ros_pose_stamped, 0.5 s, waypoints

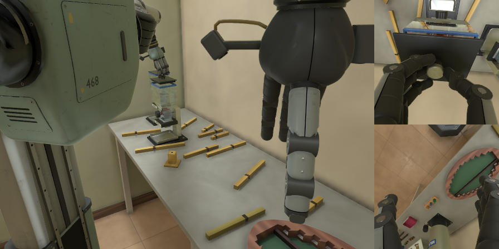R 453 -171 1302, 0 0 -100, 0 100 0, 126, tips 0 -75 145, 23 74 147, 0 74 147, -23 74 147. L -108 879 1177, 20 13 -97, -69 73 -5, 23, tips 0 19 144, 23 -11 144, 0 -22 147, -23 -12 145. Base. Camera 419 -433 1441, -27 89 -38, 96 27 -4
right_pose: {position: {x: 0.4531, y: -0.1712, z: 1.3015}, orientation: {x: 0.000, y: -1.000, z: 0.001, w: 0.001}}
right_gripper: {position: 0.1261}
right_thumb: {thumb_x: 0.0000, thumb_y: -0.0753, thumb_z: 0.1451}
right_index: {index_x: 0.0230, index_y: 0.0736, index_z: 0.1467}
right_middle: {middle_x: 0.0000, middle_y: 0.0736, middle_z: 0.1467}
right_ring: {ring_x: -0.0230, ring_y: 0.0736, ring_z: 0.1467}
left_pose: {position: {x: -0.1083, y: 0.8787, z: 1.1767}, orientation: {x: -0.369, y: 0.921, z: 0.022, w: 0.119}}
left_gripper: {position: 0.0234}
left_thumb: {thumb_x: 0.0000, thumb_y: 0.0188, thumb_z: 0.1444}
left_index: {index_x: 0.0230, index_y: -0.0112, index_z: 0.1445}
left_middle: {middle_x: 0.0000, middle_y: -0.0223, middle_z: 0.1473}
left_ring: {ring_x: -0.0230, ring_y: -0.0121, ring_z: 0.1445}
base: {forward: 0.0000, left: 0.0000, turn_left: 0.000}

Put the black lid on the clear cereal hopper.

right_pose: {position: {x: 0.4526, y: -0.1729, z: 1.3015}, orientation: {x: 0.000, y: -1.000, z: 0.000, w: 0.001}}
left_pose: {position: {x: -0.1123, y: 0.8825, z: 1.1716}, orientation: {x: -0.366, y: 0.923, z: 0.022, w: 0.119}}
left_gripper: {position: 0.0087}
left_thumb: {thumb_x: 0.0000, thumb_y: 0.0102, thumb_z: 0.1413}
left_index: {index_x: 0.0230, index_y: -0.0115, index_z: 0.1445}
left_middle: {middle_x: 0.0000, middle_y: -0.0065, middle_z: 0.1424}
left_ring: {ring_x: -0.0230, ring_y: -0.0120, ring_z: 0.1446}
base: {forward: 0.0000, left: -0.0001, turn_left: 0.000}
